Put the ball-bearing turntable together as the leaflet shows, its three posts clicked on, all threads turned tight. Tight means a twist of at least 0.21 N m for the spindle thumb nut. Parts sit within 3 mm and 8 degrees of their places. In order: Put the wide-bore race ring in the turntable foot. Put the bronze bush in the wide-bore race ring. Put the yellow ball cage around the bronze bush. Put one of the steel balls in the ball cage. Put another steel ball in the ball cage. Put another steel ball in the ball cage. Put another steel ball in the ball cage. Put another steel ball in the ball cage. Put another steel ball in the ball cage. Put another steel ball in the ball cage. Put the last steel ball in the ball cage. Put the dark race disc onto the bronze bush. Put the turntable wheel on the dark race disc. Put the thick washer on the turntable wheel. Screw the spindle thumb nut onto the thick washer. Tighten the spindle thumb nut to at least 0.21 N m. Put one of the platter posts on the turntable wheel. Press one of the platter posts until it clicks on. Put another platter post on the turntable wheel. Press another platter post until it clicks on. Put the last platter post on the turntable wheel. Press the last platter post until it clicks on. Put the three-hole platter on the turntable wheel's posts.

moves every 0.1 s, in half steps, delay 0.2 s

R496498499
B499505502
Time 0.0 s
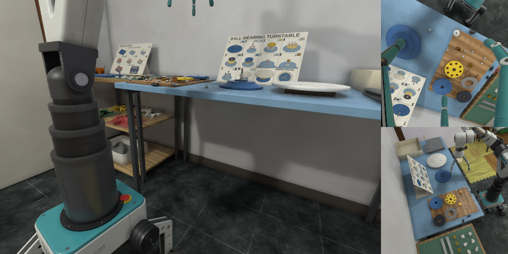C519 R502443471500600500420500560175t500404700i583548700m417548700e544385391

B497517507
R494498502 B494533513
B492547518
B491555521
B491555521
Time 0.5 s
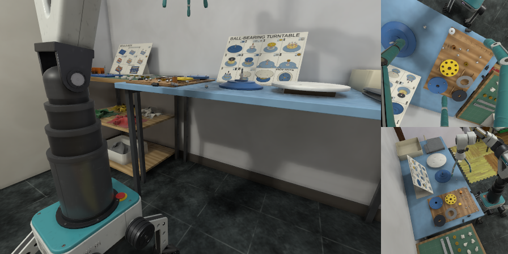C519 R494443475499600500418499558175t500404700i583548700m417548700e537385396

B491548519
B493534514
B496517508
hold
hold
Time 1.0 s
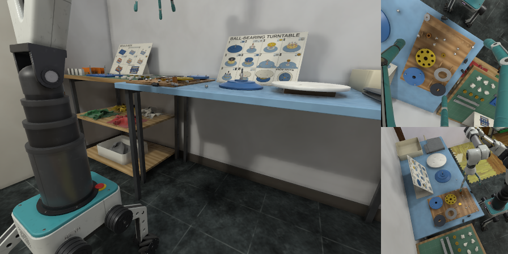C519 R461443493501600499415501552175t500404700i583548700m417548700e512385415

hold
hold
hold
hold
hold
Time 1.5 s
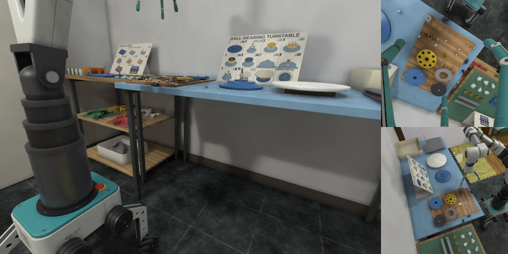C519 R465443491499600500415499552175t500404700i583548700m417548700e513386415

hold
hold
R499502502 B500500500
R499520517498498501500t500506500i495497500m505497500
R501546539499496502500t500512500i490494500m510494500
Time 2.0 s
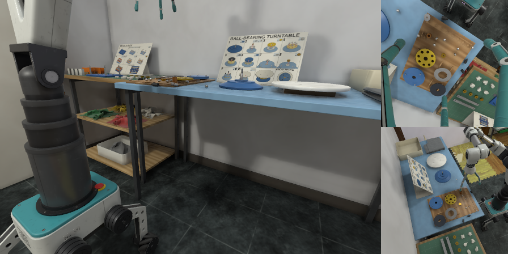C519 R463443492500600500415500552175t500404700i583548700m417548700e512385416

R504578565497492503500t500512500i490494500m510494500
R508602587495490505500t500511500i491495500m509495500e495560570
R509618599493488506500t500511500i490495500m510495500e484564583
R509624606493488504500t500503500i499500500m501500500
R509628607495488504500t500509501i488493502m512493502
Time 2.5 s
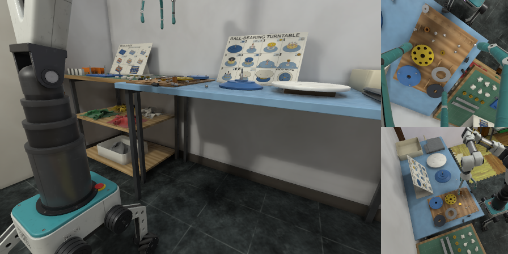C519 R464455502497600497413499549148t500420700i570540700m430540700e511391423

R509628607495488504500t500502500i499499500m501499500
R509630607495488505500t500503499i498499499m502499499
R509630607495488505500t500503500i498498500m502498500e447592592
R509626606497488505500t500518501i478487501m522487501e436588591
R510620601497490503500t500502500i498499500m502499500e424584586
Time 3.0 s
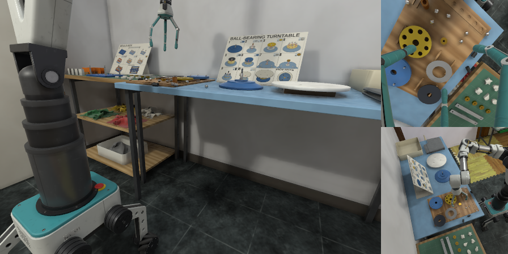C519 R466481523494599491409498542134t500427699i564537700m436537700e505406441

R508608589497490503500t500494499i506504498m494504498
R507592577498492501500i512507498m488507498
R504570559498494501500
R504550543500496500500
R501528525
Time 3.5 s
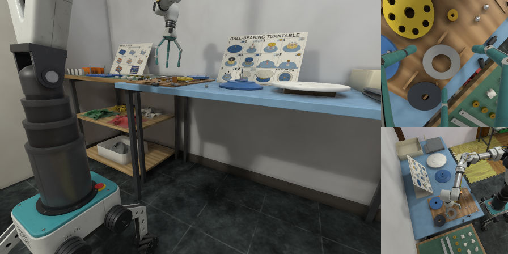C519 R468503541492599487406497535130t500428699i561536699m439536699e491422458

hold
hold
hold
hold
hold
hold
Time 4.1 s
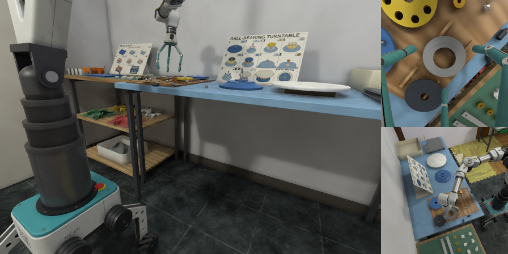C519 R469508545492599487406497534130t500428699i562536699m438536699e484428463

hold
R495496497
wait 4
R497514497
R496530495
R496540493
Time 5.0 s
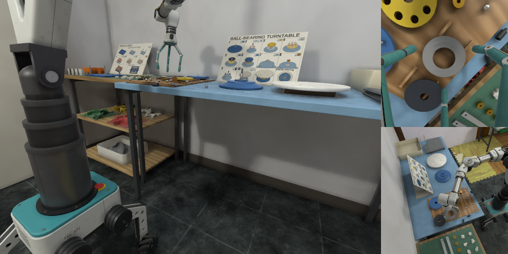C519 R468508545492599487406497534130t500428699i562536699m438536699e484428463

R496538495
R494532493
R495528495
R495520495
hold
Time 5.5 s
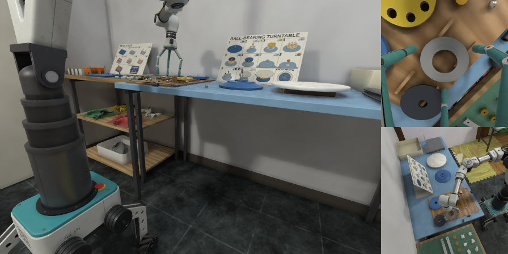C519 R468515544492599487406497534130t500428699i562536699m438536699e485431462

hold
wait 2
Rt500506500i495497500m505497500
Rt500511500i490494500m510494500
Rt500512500i489494500m511494500
Rt500512500i489494500m511494500
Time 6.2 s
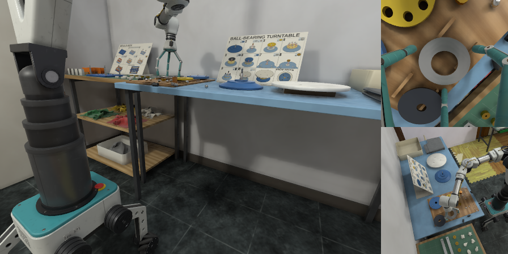C519 R468517544492599487406497534128t500429699i561535699m439535699e485433462

Rt500512500i489494500m511494500
Rt500504500i495497500m505497500
Rt500507500i488493500m512493500
Rt500509499i486492499m514492499
Rt500510499i484491499m516491499
Rt500511499i483490499m517490499
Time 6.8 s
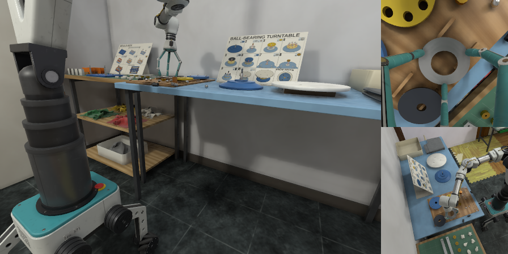C519 R468517544492599487406496534098t500446699i549528699m451528699e485433462

Rt500513500i481489499m519489499
Rt500514499i480488498m520488498
R498494499t500515499i478488498m522487498
R498488501e488492508
R502472499
R508448498
R526430482
R551416459501500498500
R579414432503500497500e591442431
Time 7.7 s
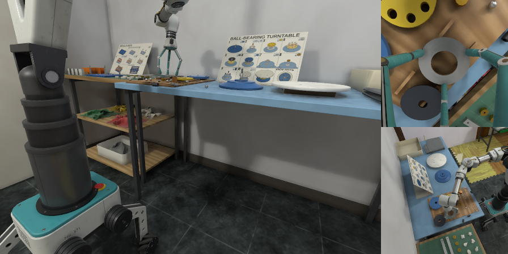C519 R469513544492599487406497534098t500446699i548528699m451528699e485431462

R601416407
R615428393505498496500
R624446385505500496500e616466380
R629464381505500496500e608478374
R632478378505500496500e598486369
